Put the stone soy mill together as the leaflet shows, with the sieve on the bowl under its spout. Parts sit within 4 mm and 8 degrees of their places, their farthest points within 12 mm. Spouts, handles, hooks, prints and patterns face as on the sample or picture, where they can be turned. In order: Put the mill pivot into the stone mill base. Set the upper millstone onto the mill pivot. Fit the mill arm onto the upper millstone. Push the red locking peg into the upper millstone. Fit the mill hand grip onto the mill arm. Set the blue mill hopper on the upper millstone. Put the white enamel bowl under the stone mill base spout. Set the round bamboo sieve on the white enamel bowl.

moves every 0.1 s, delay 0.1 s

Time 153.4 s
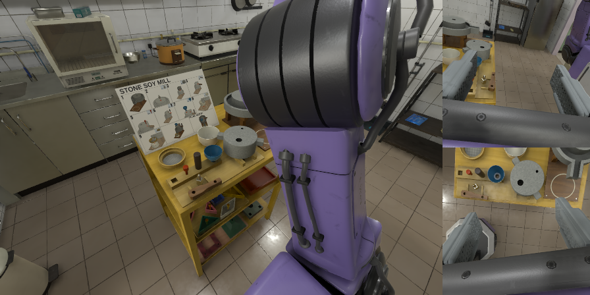C541 R533518371471590532562492578094e517510287 L412545297589507545545495411094e387539192 E460541

hold
R500498500 L500498500
R500494500e500494500 L500494500e500494500
R500488500e500487500 L500487500e500487500
R500480500e499479500 L501480500e500479500
R501473500e501473500 L501473500e500473500
R500466500e503469501 L501466500e501470500
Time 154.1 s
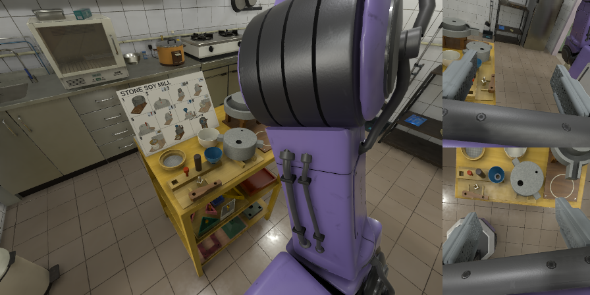C541 R533518371471590532562492578094e517511287 L412544297589507545545495411094e387540192 E460541

R500464500e504468501 L500464500e501468500
R500464500e503468500 L500464500e501468500
R500467499e502469500 L500467500e500469500
R500468500e501470500 L500469500e500470500
R500471500e500471500 L500471500e500471500
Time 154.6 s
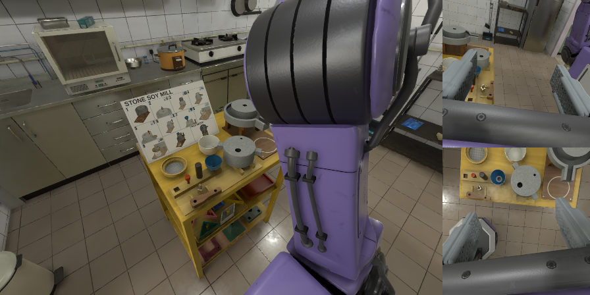C541 R533516371471590532562492578094e519509288 L412543297589507545545495411094e387538192 E460541

R500471500e500471500 L500471500e500471500
R500472500e499471500 L500472500e500471500
R500471500e499471500 L500471500e500471500
R500471500e499471500 L500471499e500471500
R500471500e499471500 L500471499e500471500
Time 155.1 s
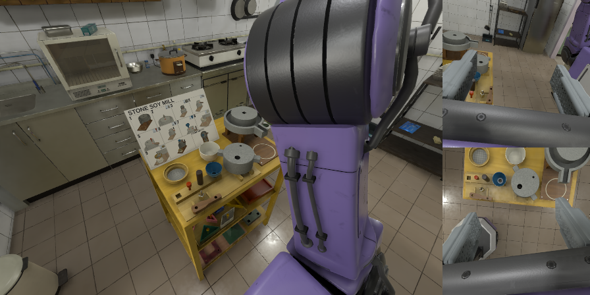C541 R533516371471590532562492578094e519509288 L412543297589507545545495411094e387538192 E460541

R500471500e500471500 L500471499e500471500
R500471500e500471499 L500471500e500471500
R500471500e500471499 L500471500e500471500
R501471500e500471500 L500471500e500471500
R501473500e498471500 L500473500e500471500
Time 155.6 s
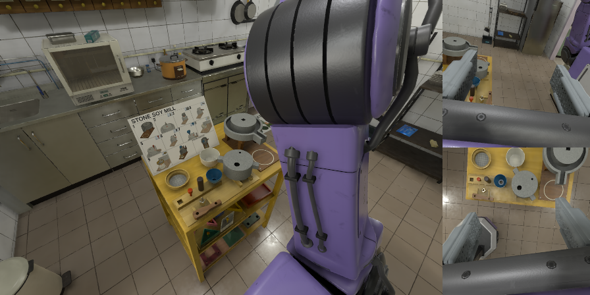C541 R533516371471590532562492578094e519509288 L412543297589507545545495411094e388539192 E460541

R501478500e494473499 L500477500e499472500
R500484500e495480499 L500484500e499480500
L500492500
hold
hold
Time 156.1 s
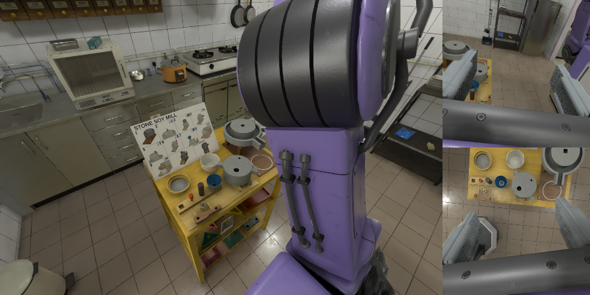C541 R533518371471590532562492578094e517510288 L411545297589507545545495411094e387539192 E460541

hold
hold
hold
R500500499 B501500496
B502500489
B505500480
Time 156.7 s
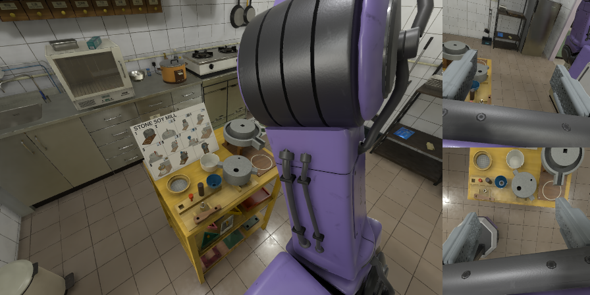C541 R533518371471590532562492578094e517510288 L412544297589507545545495411094e387539192 E460541

R501500501 B507500471
L501500502 B509500462
R502501502 L501500503 B510500453
B512499446
R502500500 B514499439
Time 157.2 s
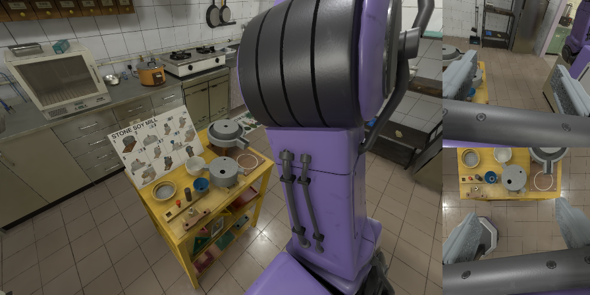C541 R533518371471590532562492578094e517510287 L412545297589507545545495411094e388539190 E460541

B515499433
R501500501 B516499428
L501500501 B517499423
B519499418
B520498415
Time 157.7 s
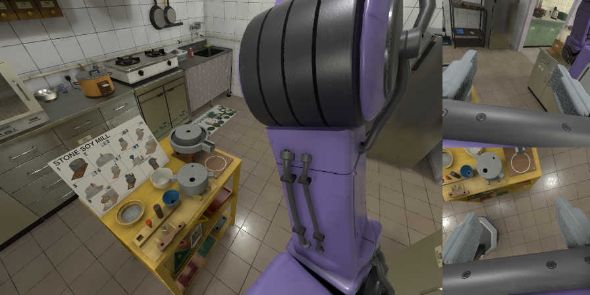C541 R534518371471590532562492578094e516510287 L412545297589507545545495411094e389539188 E460541

B520498412
B520498412
B520498412
B520498412
B519498413
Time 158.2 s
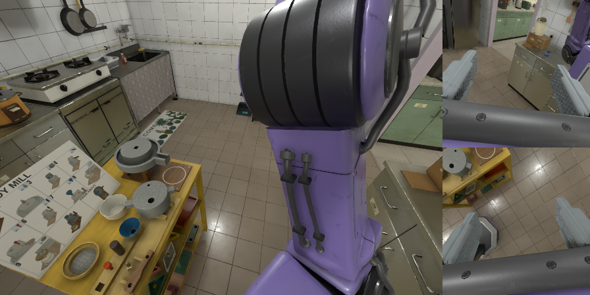C541 R534518371471590532562492578094e516510287 L412545297589507545545494411094e389539188 E460541

B519498416
B519498420
B518498424
B516499429
B514499435
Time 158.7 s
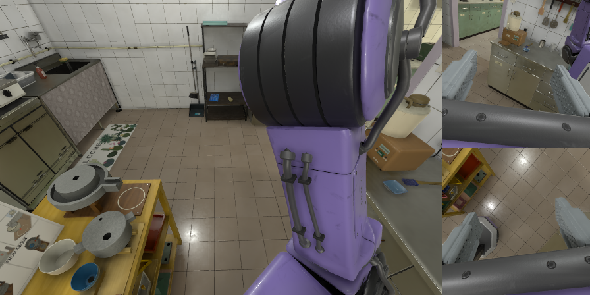C541 R534518371471590532562492578094e516510287 L412545297589507545545494411094e389539189 E460541

B513499441
B512499447
B510499455
R499500500 B508499464
L499500499 B506499472
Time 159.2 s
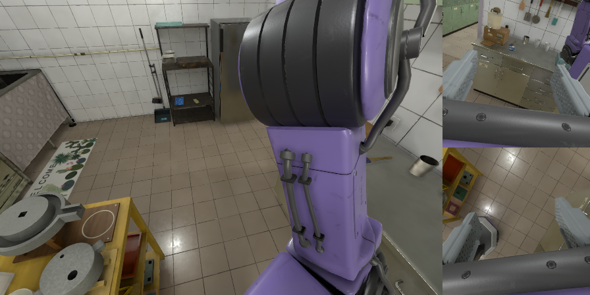C541 R534518371471590532562492578094e517510287 L412545297589507545545494411094e388539190 E460541

R499499498 B505499481
R499499498 L499499497 B502499490
R498499499
B500499498
B501499496
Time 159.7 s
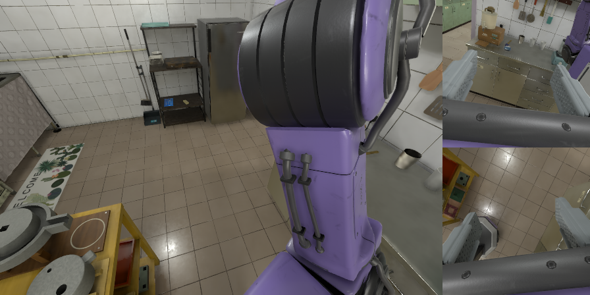C541 R533518371471590532562492578094e517510287 L412544297589507545545495411094e387539192 E460541

B501499494
B501499493
B502499492
B503499490
B503499489
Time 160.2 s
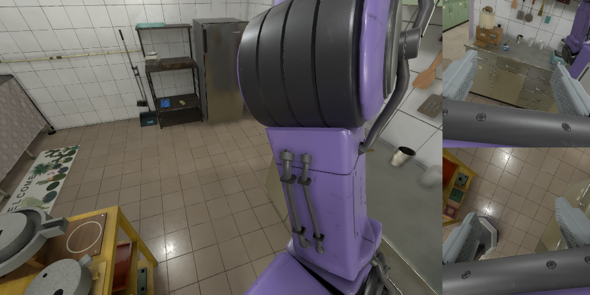C541 R533518371471590532562492578094e517510287 L412544297589507545545495411094e387539192 E460541

R500500500 B502499488
B503499488
B503499486
B504499485
B503499484
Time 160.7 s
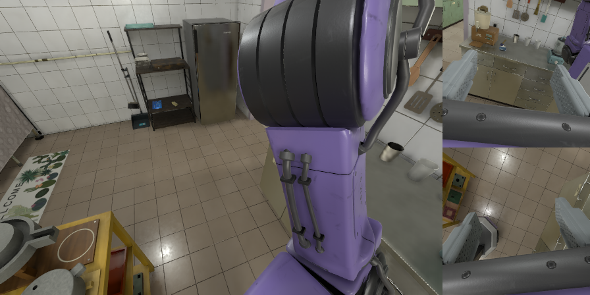C541 R533518371471590532562492578094e517510287 L412544297589507545545495411094e387539192 E460541

B504499483
B504499483
B504499482
B504499482
B504499481
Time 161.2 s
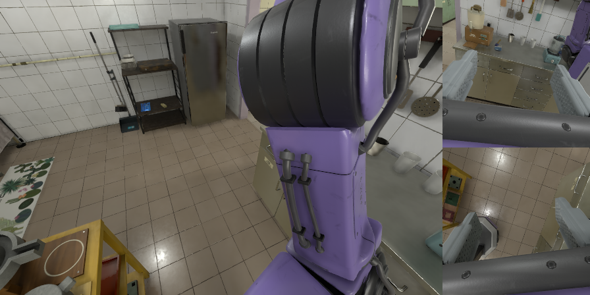C541 R533518371471590532562492578094e517510287 L412544297589507545545495411094e387539192 E460541

B504499481
B504499482
B504499482
B504499482
B504499483
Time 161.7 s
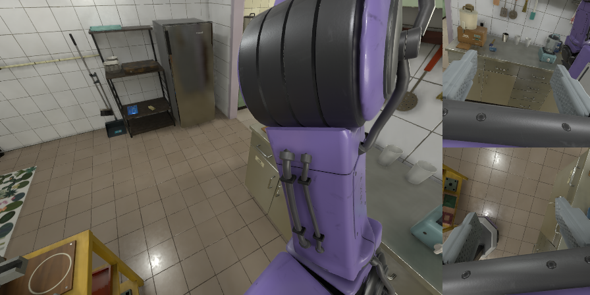C541 R533518371471590532562492578094e517510287 L412544297589507545545495411094e388539191 E460541

B504499483
L500500500 B503499484
B503499485
B503499485
B503499486
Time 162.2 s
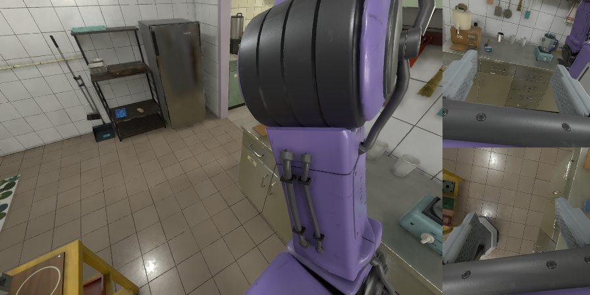C541 R533518371471590532562492578094e517510287 L412544297589507545545495411094e388539191 E460541

B502499488
B502499490
B502499490
B502499492
B501499494
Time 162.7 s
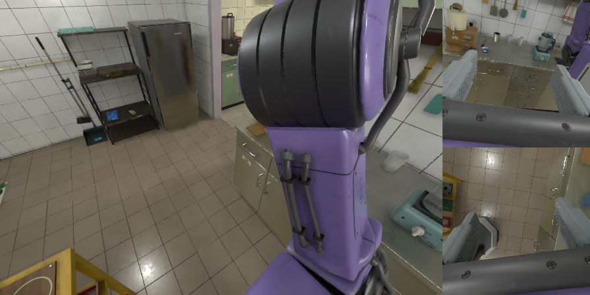C541 R533518371471590532562492578094e517510287 L412544297589507545545495411094e387539192 E460541

B500499496
B500499496
hold
hold
hold
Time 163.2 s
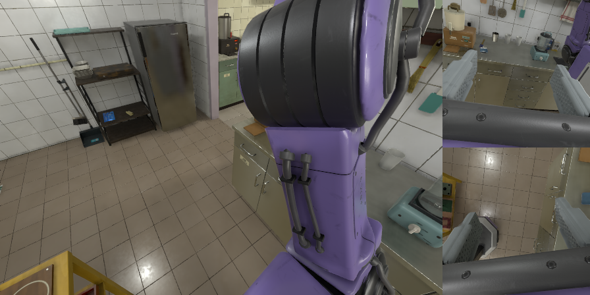C541 R533518371471590532562492578094e517510287 L412544297589507545545495411094e387539192 E460541

hold
hold
hold
B500500500
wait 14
B498500496
B492500484
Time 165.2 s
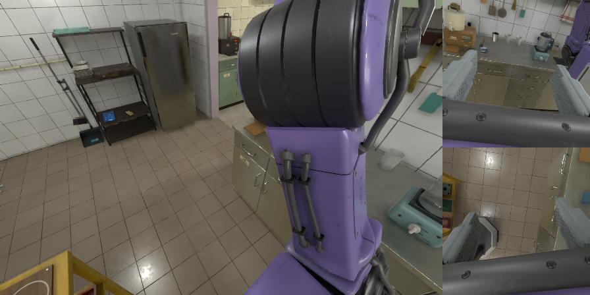C541 R533518371471590532562492578094e517510287 L412544297589507545545494411094e387539192 E460541

B484500466
R504499498 L503499499 B476501447
R507499497 B470502431
R508499498 L507498500 B466503422
B465503419
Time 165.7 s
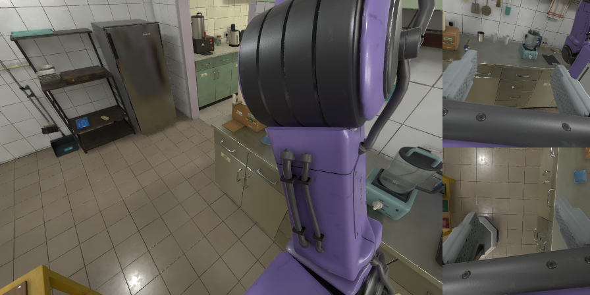C541 R533518371471590532562492578094e515510289 L412545297589507545545494411094e387539190 E460541

R501500499 B466503424
B470503432
B475502445
L497500499 B483502462
R496500501 L497501500 B492501483
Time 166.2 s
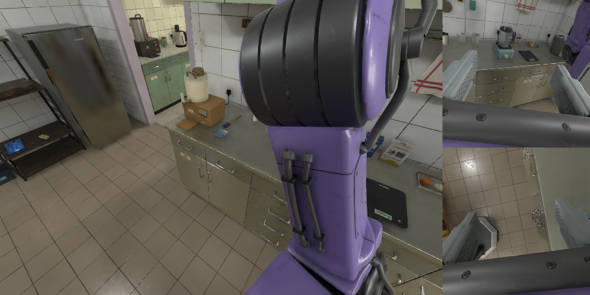C541 R534518371471590532562492578094e515510289 L412544298589507545545495411094e386539192 E460541

L496501500 B501501497
R493501503 B510501505
B518501507
B526502509
B533502510
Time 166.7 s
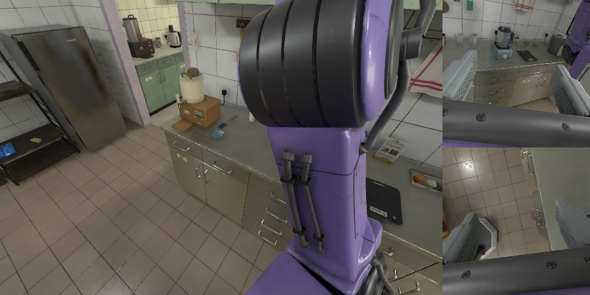C541 R533517371471590533562492578094e517510288 L412544297589507545545495411094e387539193 E460541

B540502510
B547502509
B553502512
B558502513
B563502514
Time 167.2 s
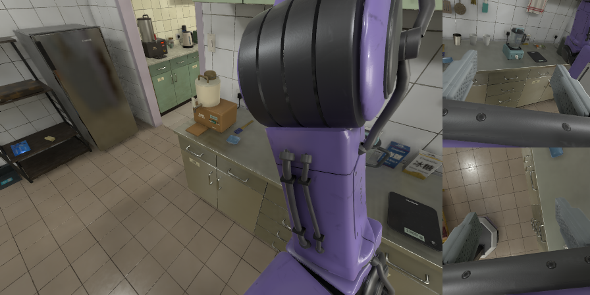C541 R533518371471590532562492578094e517510288 L412544297589507545545495411094e387539192 E460541

R499500501 B568502515
B572502516
B574502516
B576502517
B577501517
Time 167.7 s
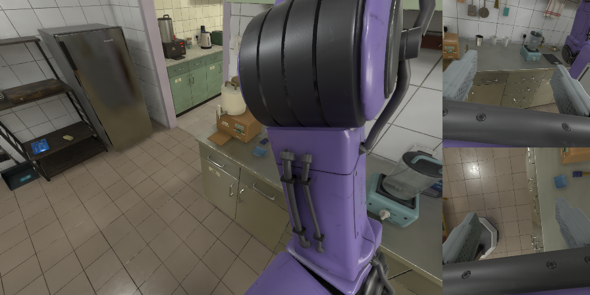C541 R533518371471590532562492578094e517510287 L412544297589507545545495411094e387539192 E460541

B577501517
B577501517
B575501519
B573501517
B570501517
